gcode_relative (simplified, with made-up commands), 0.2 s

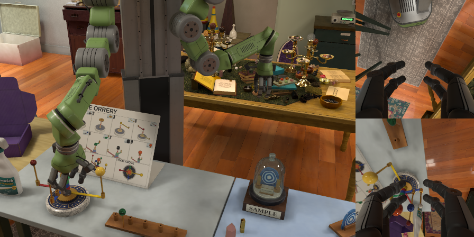R 510 -341 175, -24 -10 -97, 73 -67 -12, 36, tips 18 -26 146, 18 26 147, -18 26 146, -18 -26 147. L 23 479 195, 0 0 -100, -98 18 0, 40, tips 18 28 147, 18 -28 147, -18 -28 147, -18 28 146. Base. Camera 1429 -202 847, -87 18 -46, 20 98 0

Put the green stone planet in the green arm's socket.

T1 G91 G1 X10.6 Y24.3 Z-8.2 A1.9 B-2.7 C14.0 S35.6
T2 G91 G1 X0.0 Y0.0 Z0.0 A0.0 B0.0 C0.0 S40.3
